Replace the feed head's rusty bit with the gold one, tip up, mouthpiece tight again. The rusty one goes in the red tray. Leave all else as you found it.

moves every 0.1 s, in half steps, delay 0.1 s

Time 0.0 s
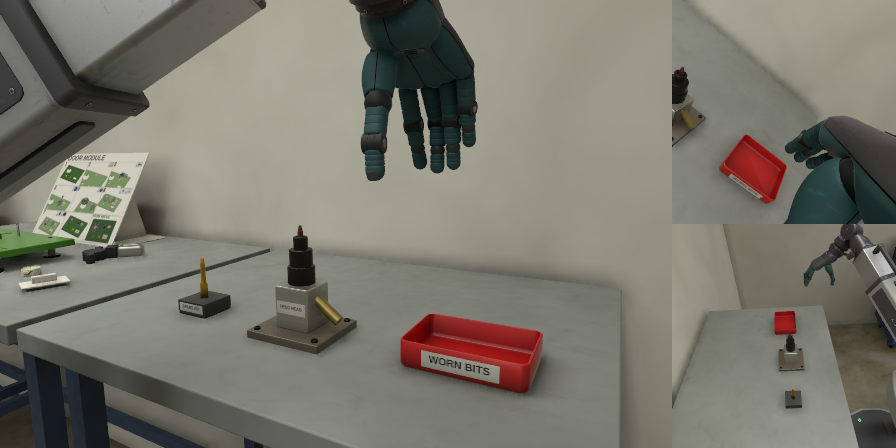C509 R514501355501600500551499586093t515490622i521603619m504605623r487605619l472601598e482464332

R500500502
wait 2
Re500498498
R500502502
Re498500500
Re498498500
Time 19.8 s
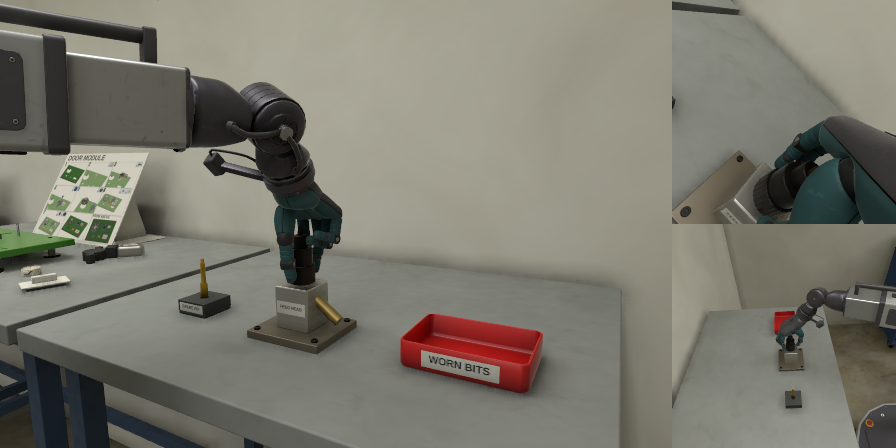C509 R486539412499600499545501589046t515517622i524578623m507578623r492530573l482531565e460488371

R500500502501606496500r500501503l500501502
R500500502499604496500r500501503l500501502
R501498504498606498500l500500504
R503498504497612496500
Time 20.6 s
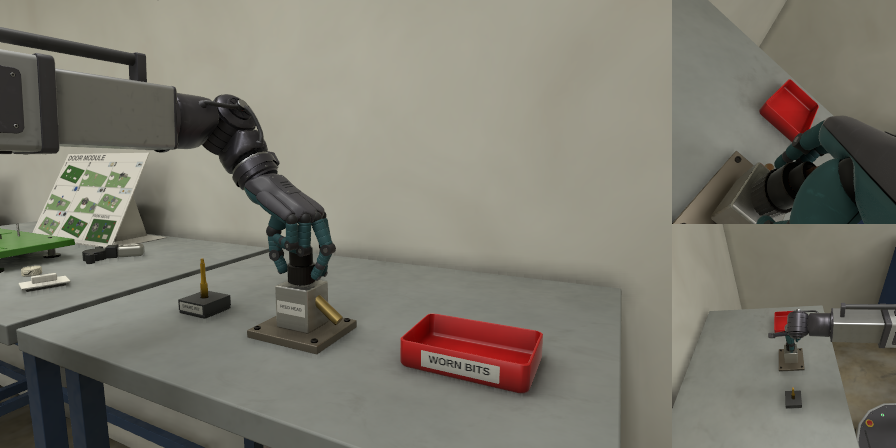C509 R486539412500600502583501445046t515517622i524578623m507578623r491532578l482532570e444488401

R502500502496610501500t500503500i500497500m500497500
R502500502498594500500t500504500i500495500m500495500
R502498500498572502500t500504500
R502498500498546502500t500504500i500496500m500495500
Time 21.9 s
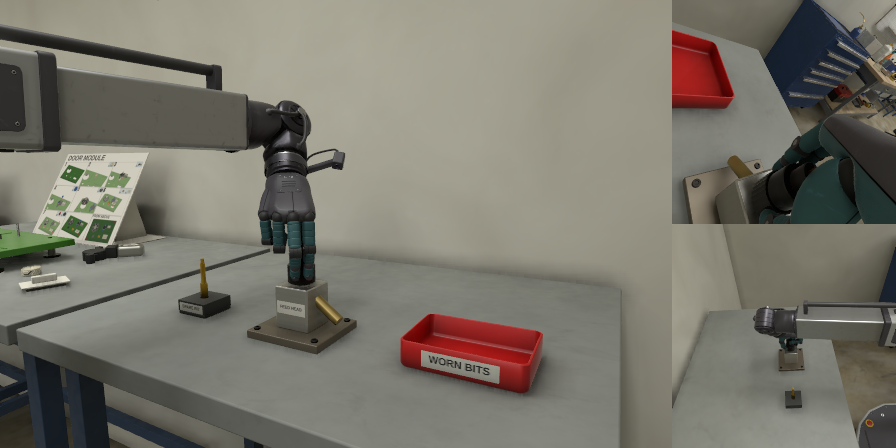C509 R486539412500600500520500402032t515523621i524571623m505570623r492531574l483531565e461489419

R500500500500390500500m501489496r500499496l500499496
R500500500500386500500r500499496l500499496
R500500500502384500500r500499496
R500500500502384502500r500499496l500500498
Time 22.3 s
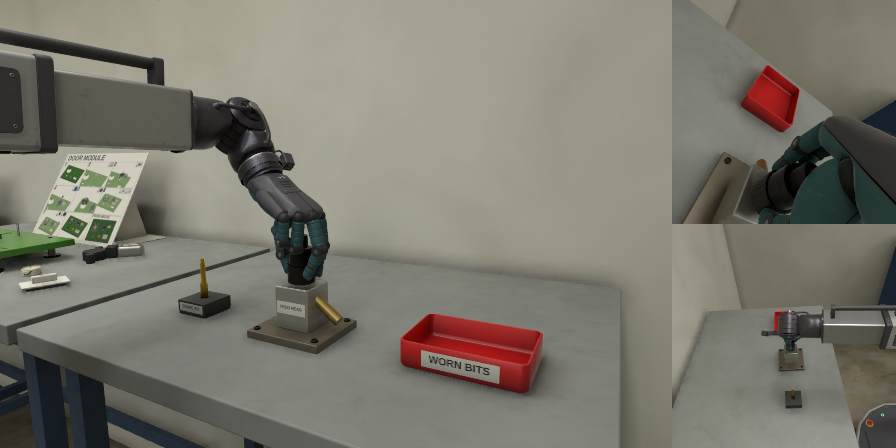C509 R486539412499600499584500445032t516523621i524571623m506570623r492529570l483530560e445489405

R500500500502386502500r500500496
R500500500502388500500
R498500500504390499500t500521493i498489498r500500497l501501499
R500500500502394502500
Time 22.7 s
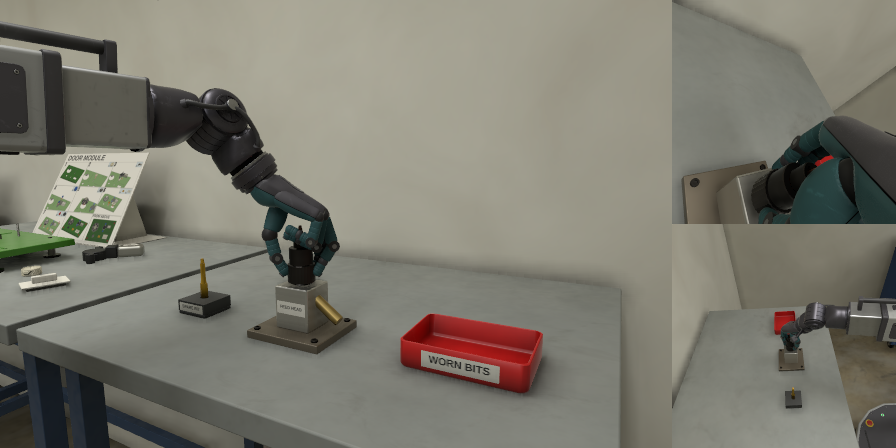C509 R486539412500600499595501530032t516524621i524571623m506570623r492529566l483530557e443488383

R500500500503394504500
R500500500503390504500
R500500500503386504500
R500500500503384504500
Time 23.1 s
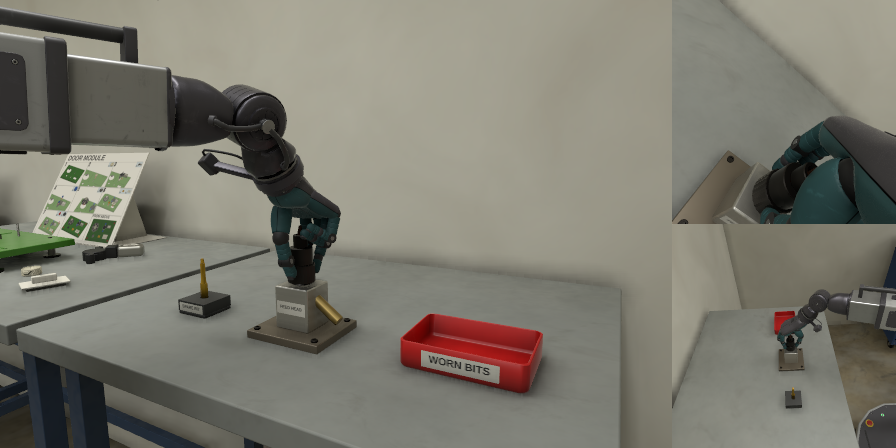C509 R486539412501600499542501591032t514524621i524572623m506571623r492529565l484531556e457488371

R500500500501382504500
R500500500501382504500
R500500500499384504500
R500500500499384504500t503520494m500487496r500500498l500500501
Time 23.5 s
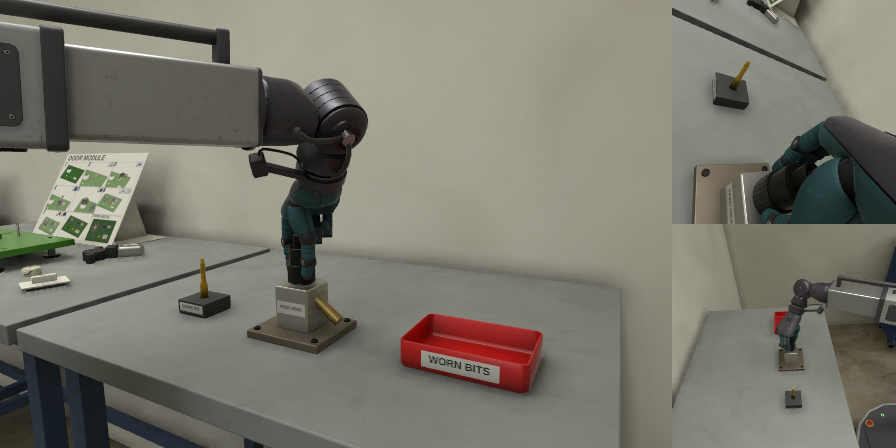C509 R486538412501600501446500584032t513524621i524571623m506571623r492529565l484531556e484488380

R500500500499390504500t503515497i499492499m500491498
R500500500498406502500t501505499i500498500m500498499r500500499l500500501
R500500500498434500500t500501500i500501500m500501500r500500501l501500500
R500500500498480500500t500500499i500501500
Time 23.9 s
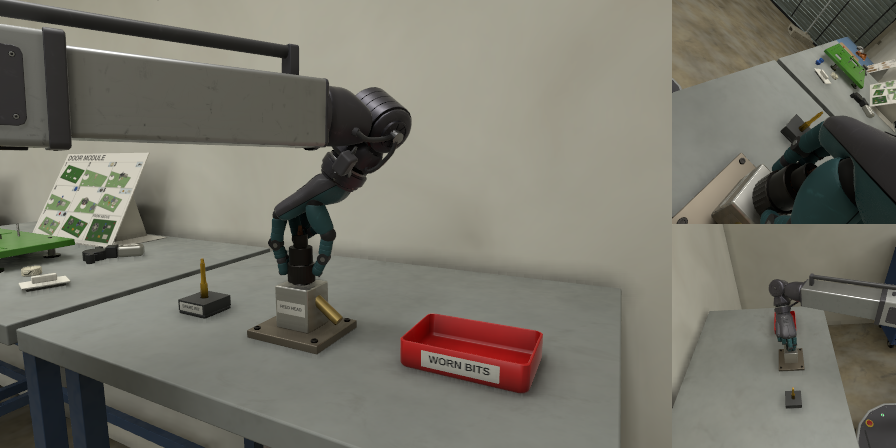C509 R486538412500600501403500523034t513523622i524571623m506571623r492528565l483531556e493488396

R500500500498530500500i500502500m500501500
R500502500500574500500t500500499m500501500
R500502500500604500500t500498500i500504500m500504500r500500499
R500500500500616500500t501495500i500505500m500506500r500500503l499500504
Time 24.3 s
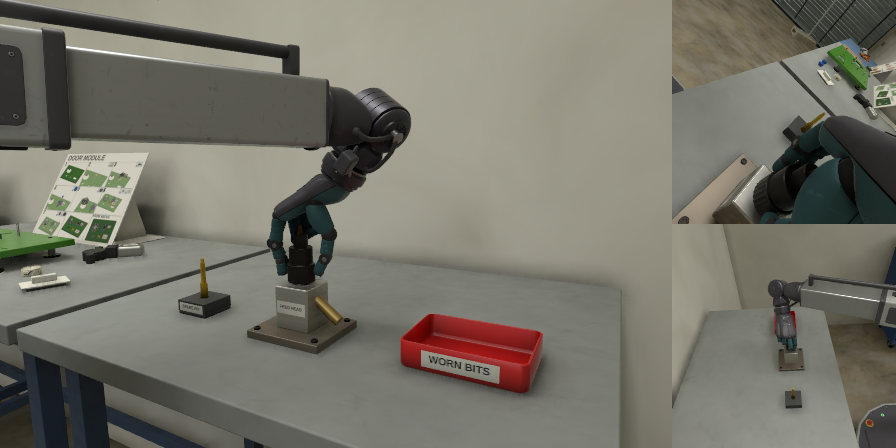C509 R486539412500600500410500543037t513521621i524573623m506573623r492528566l484531556e492489390

R500498502502618498500t501496501i500503500l499500505
R500498502502618498500t501497501m500502500r499502506l499501510
R500498500502618498500t501499501i499501500r499502506l500500505
R500498500502618498500t501500500r499501505l500500506
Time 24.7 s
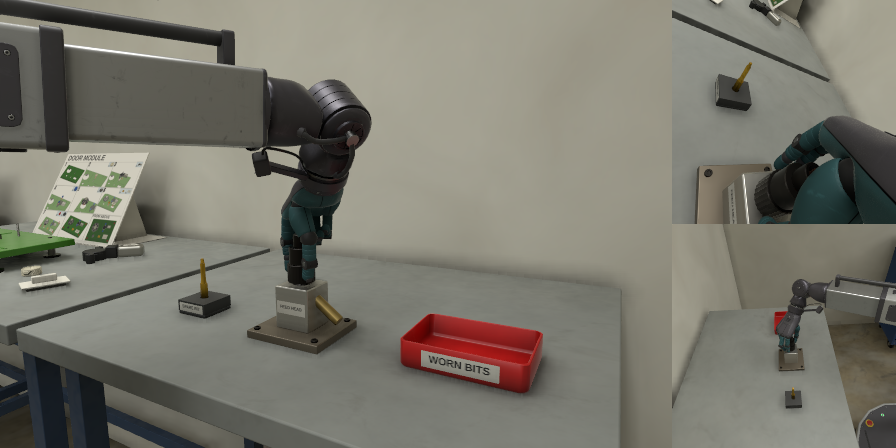C509 R486539412499600499476501597046t514517622i524577623m506579623r492529570l483531562e475488374

R500498502501618496500r500501504l500500505
R500498502501612496500r500501503l500501505
R500498502501608496500r500501502l500501502
R501498504501606496500l500501502
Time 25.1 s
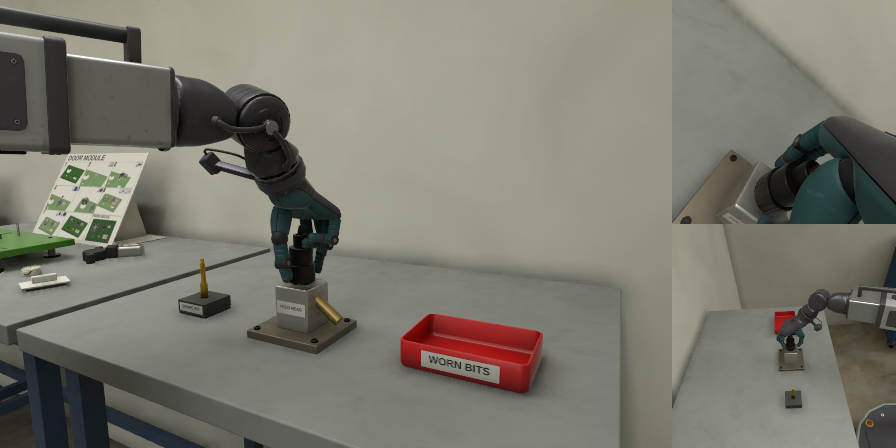C509 R486539411498600499559502581046t515517622i523578623m506578623r492531577l482531568e453488373

R501496504499606496500r500500501l500501502
R503498504499608496500
R505498503499614496500
R503498504499616496500
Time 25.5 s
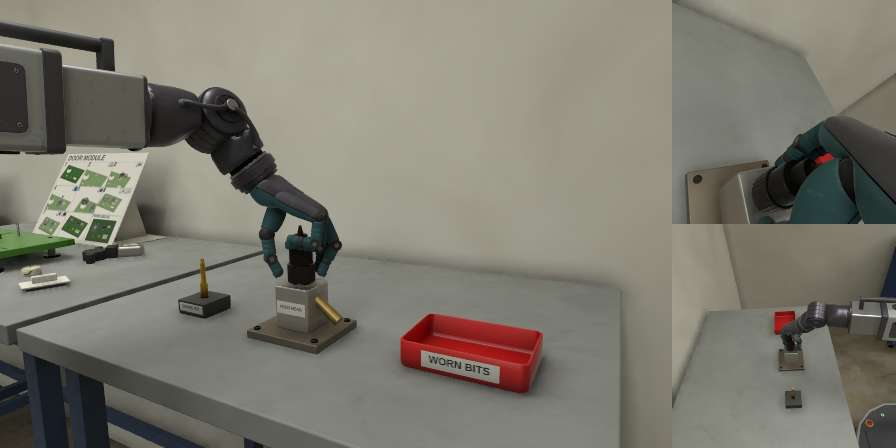C509 R485539411498600500599502512046t515517622i523578623m506578623r491531578l482532570e442488386

R503498504497616496500
R503500504498616498500
R503500504498618500500m500499500
R503500504498604500500t500503500i500496500m500496500
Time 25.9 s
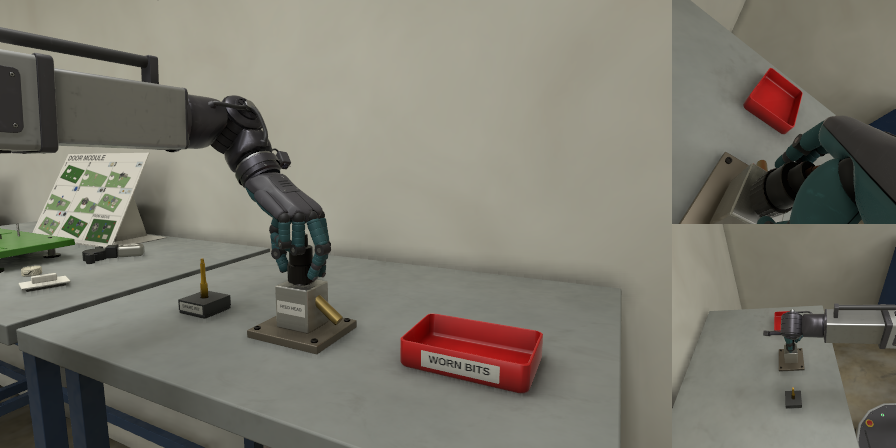C509 R486539412500600501572501431046t515517622i523578623m506578623r491531579l482532570e447488408

R503500504498588500500t500504500i500495500m500495500
R502500502498564500500t500504500i500495500m500495500
R504500499498538500500t500504500i500495500m500495500
R502500500500520500500t500504500i500495500m500495500
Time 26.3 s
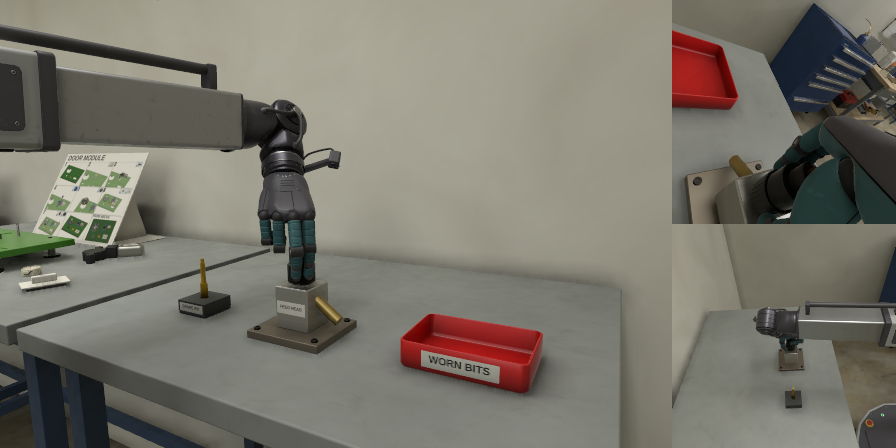C509 R486539412500600500514500401038t515520622i523573623m506573623r491531579l482532570e461489420

Rt501499500i500495500m500495500
Rt501503500i500499500m500499500r500500499
Rt502512497i500495499m500495498r500499497l501500498
Rt502522494i499491498m500491496r500499496l501499496
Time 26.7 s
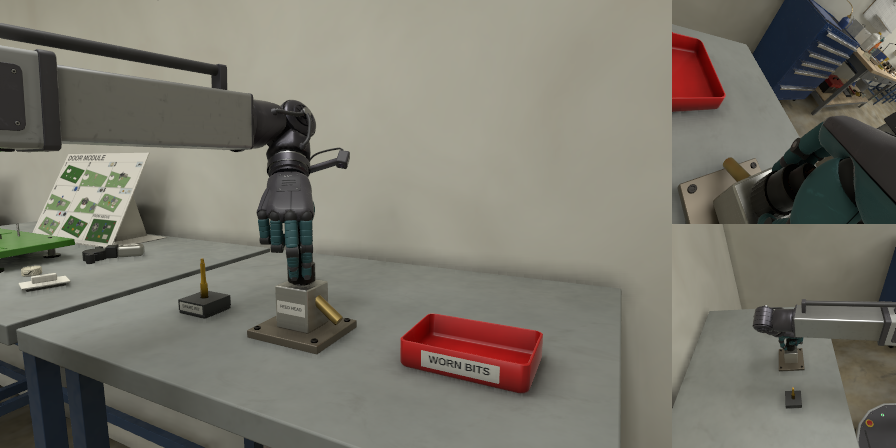C509 R486538412501600500506500400036t515520622i524570623m506570623r491531578l482532570e464489421

R502500502500480500500t502524493i499489498m500489496r500499496l502499496
R502498500500450502500t502524493i498488498m500488496r500499496l502499496
R500498500500420502500t502519495i499490498m500490497r500499496l501500496
R500500500500400500500t501517495i499491498m500491497r500499496l501499496
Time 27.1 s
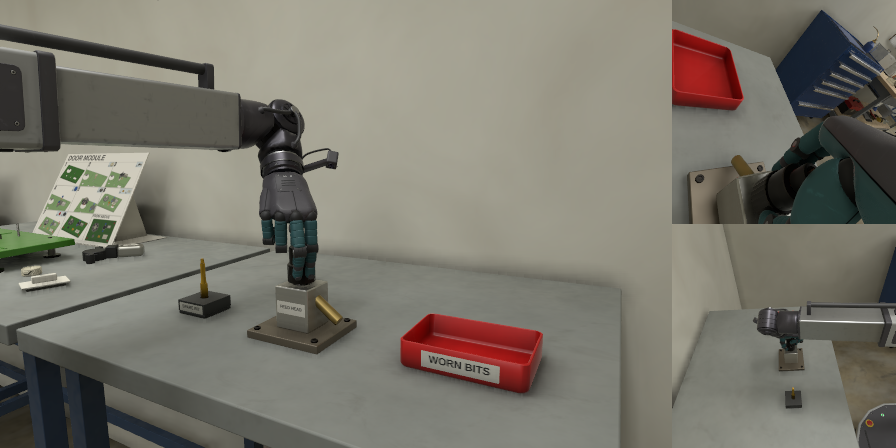C509 R486539412499600500531500405033t515522622i524570623m506570623r492530574l483531565e460489419

R500500500500386500500t501519495i499490498m499489497r500499496l501499496
R500498500502384500500t502522493i498489497m499488496r500499496l501500496
R500500500502384500500t502523493i498488498r500499496l500500497
R500500500502384500500m500488496r500499496
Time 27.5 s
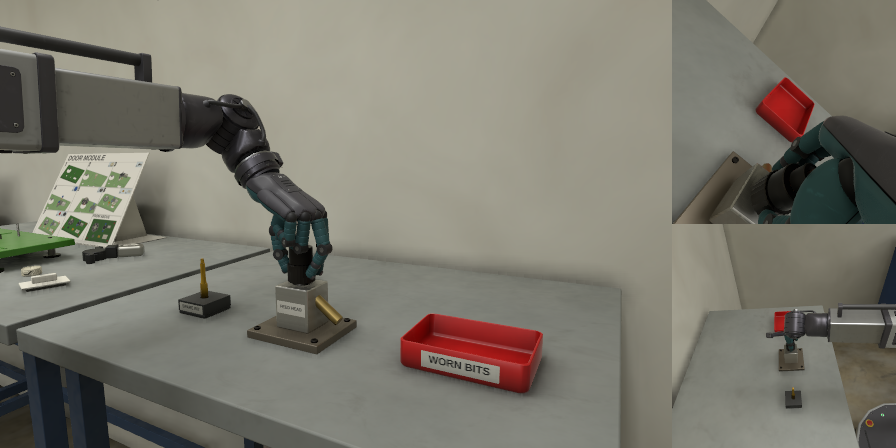C509 R486539412499600500592501461033t516522622i523570623m506570623r492529569l484530559e445488403

R498500500502386500500t501523493i499487498r500500496l500500498
R498500500502388500500t500522493
R500500500502390502500
R500500500502394502500m500486495r500500497
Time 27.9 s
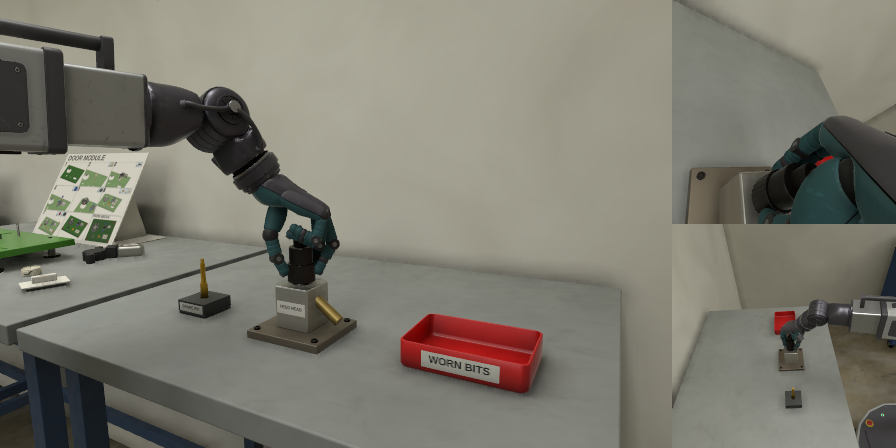C509 R486538412500600499589501545032t515524622i524571623m506571623r492528566l483530557e443488382

R500500498502392502500
R500502498503388504500
R500500500503386504500
R500500500501384504500
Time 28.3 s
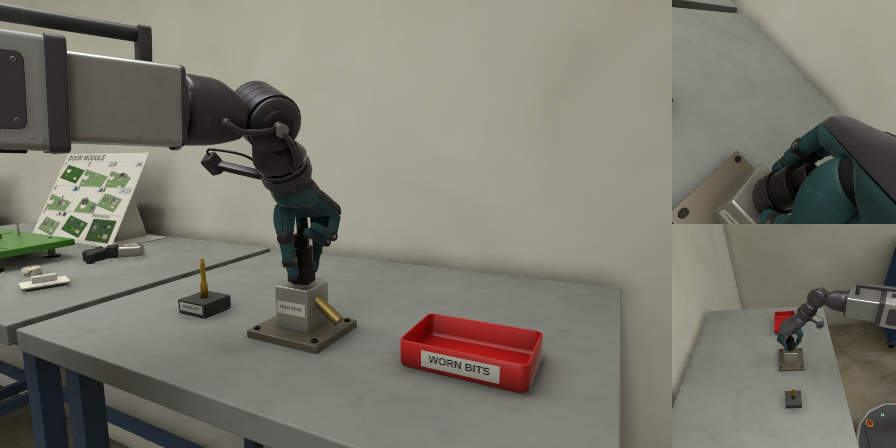C509 R486538412501600499526501597032t514524622i524570623m506571623r492528565l483531556e458488371

R500500500501384504500
R500500500501384504500
R500500500499384504500
R500500500499382504500
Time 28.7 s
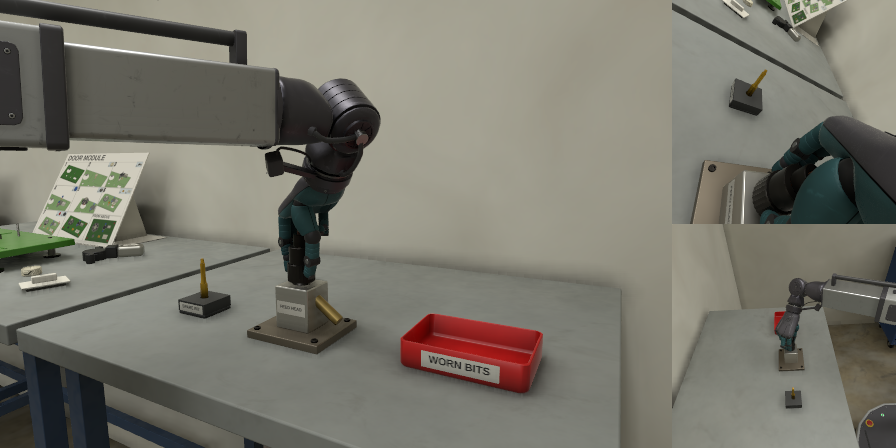C509 R486538412502600500441501581032t514523622i524570623m506570623r492528565l483531556e481488377

R500500500499392504500t502513497i499493499m500493498
R502500500498408502500t500502500i500499500m500499500r500500499
R502500500498444502500t500499500i500501500m500501500r500500501
R500500500496494503500i500501500m500501500r499500500
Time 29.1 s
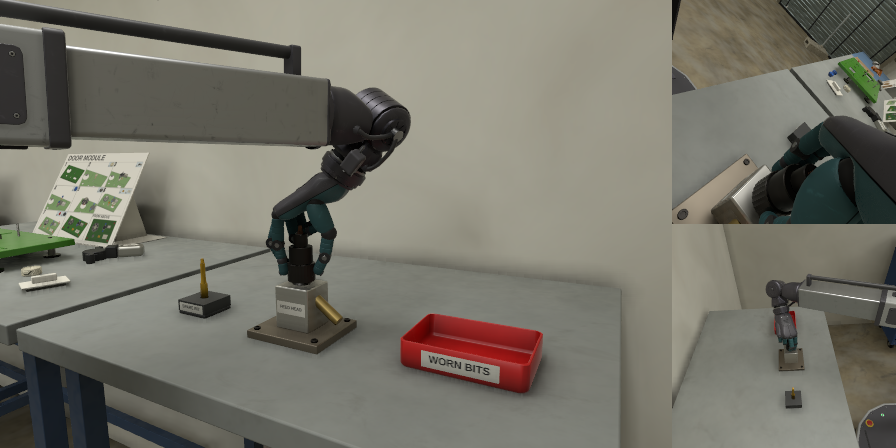C509 R486538412500600501402500517035t514521622i524571623m506572623r492528565l483531556e493488396

R500500500498544500500i500501500m500501500r500500499
R500500500500584500500t500500499i500501500m500501500r500500499
R500500500500608500500t500496500i500504500m500504500
R500500500500618500500t501495500i500508500m500506500r500500503l500500502
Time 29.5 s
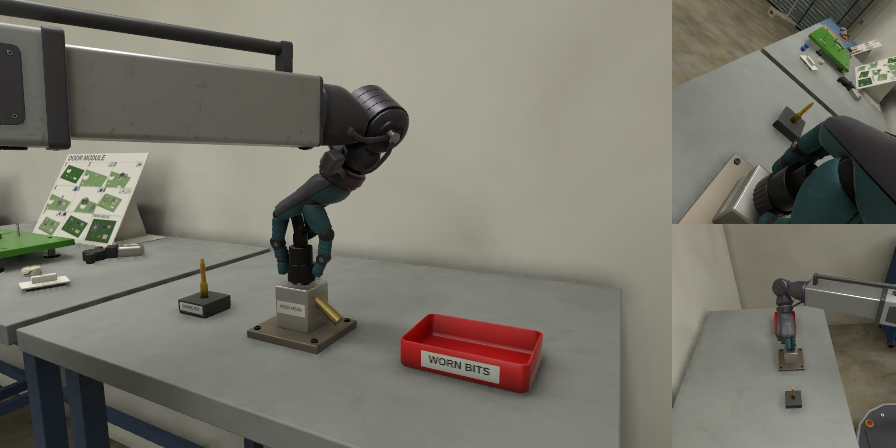C509 R486538412500600500418500557037t514520622i524572623m506573623r492528565l483530556e491488388

R502500500500618500500i500506500r499502507l499500508
R500498500502618498500t501499500m500502500r499502507l499500507
R500498500501618496500i500500499r500501505l499501509
R500498500502616498500r500500504
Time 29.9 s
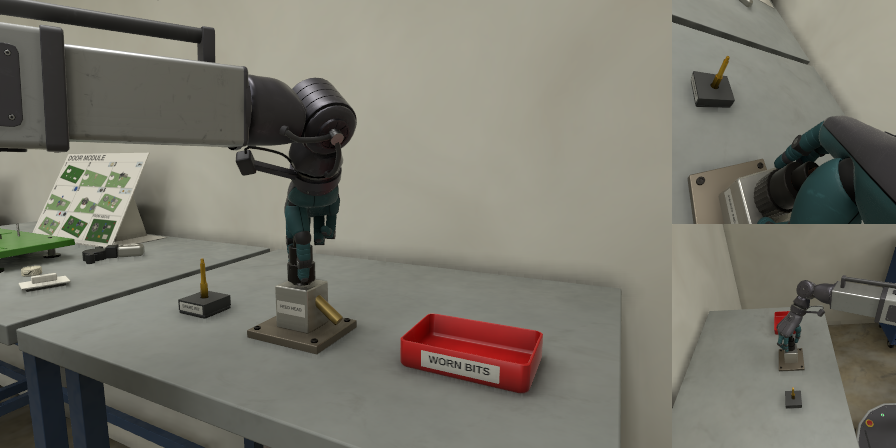C509 R486538412499600499494501600047t515516622i524579623m506578623r491530572l482530563e474488373

R500498502502614498500r500501503l500502505
R498498502499610496500r500501503l500501502
R498498502499606496500l500501502
R501498504499606496500r500501501l500501502
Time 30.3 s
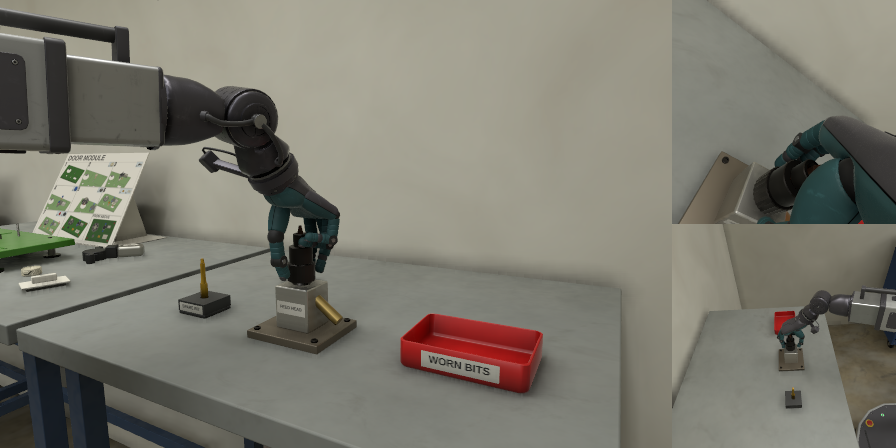C509 R485538411498600499571502570047t515517622i524578622m506578623r492531577l482532569e452488373

R503498504499606496500
R503498504499610496500
R503500504499614496500
R503500504497618496500
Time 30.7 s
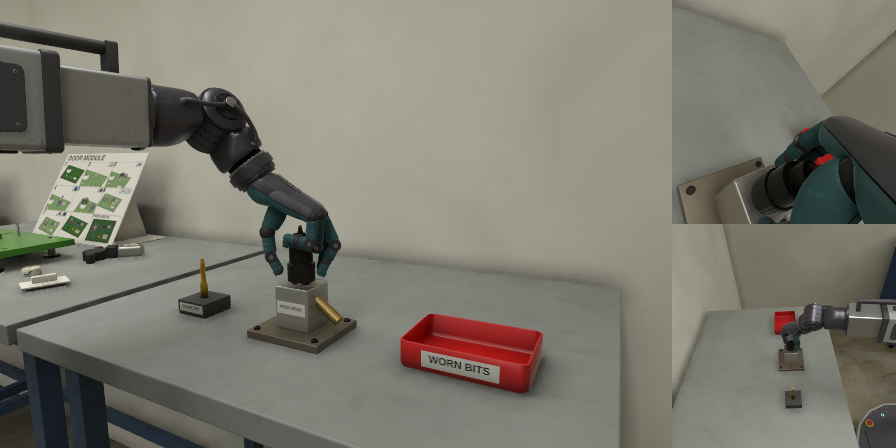C509 R486538412499600501600501495047t515517622i524578622m506578623r492532578l482533570e442488388

R503498504498618498500
R503498504498616498500
R502500502496614501500t500501500i500499500m500498499
R502500502496602501500t500504500i500495500m500494499
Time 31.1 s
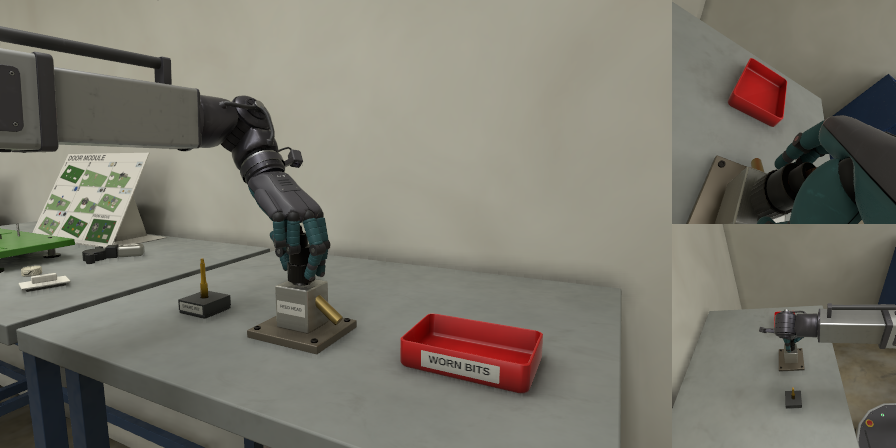C509 R486538412501600501559501420047t515517622i524578622m506578623r492532578l482533570e448488410

R502500502498582500500m500495500
R502500500498554502500t500504500i500495500m500496500
R502500500498534502500t500503500m500496500
R500500502500516500500t500499500i500497500m500496500
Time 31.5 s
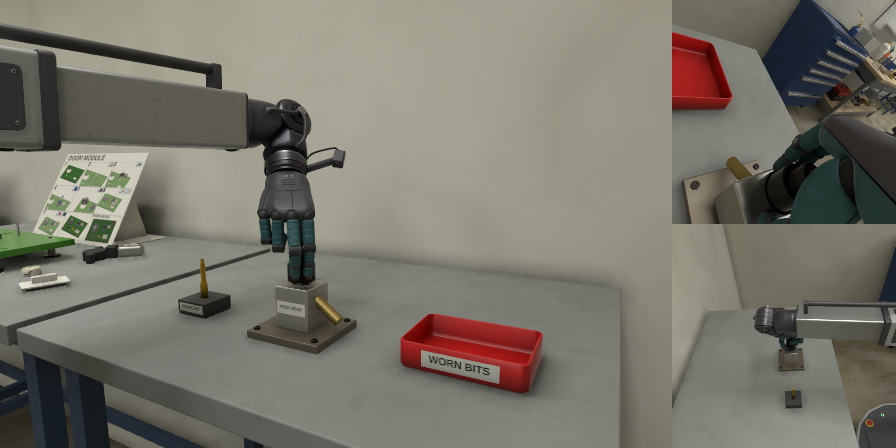C509 R486538412500600500510500400038t515520622i524573622m506572623r492532578l482533570e462488420

Rm500496500
Rt501501500i500502500m501500500
Rt501510498i499499500m500497499r500499498l501499499
Rt501515497i499495500m500494498r500499496l501499496
R502500500t501510498i499497500m500495498r500499496l502499496
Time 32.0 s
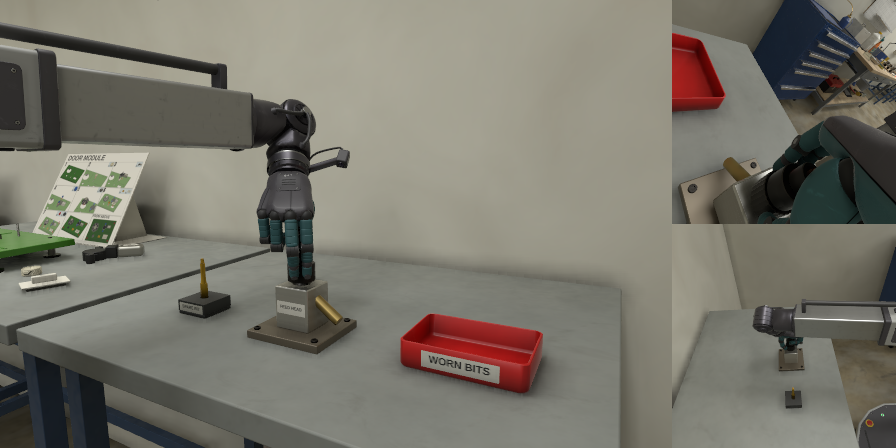C509 R486538412501600500506500400034t515522622i524572623m506571623r492531577l482532569e464488421

Rt501511498i499495499m500493498r500499496l502500496
Rt501513497i499494499m500492498r500499496l502500496
Rt501516496m500491498r500499496l501499496
Ri500494499r500499496l501499496
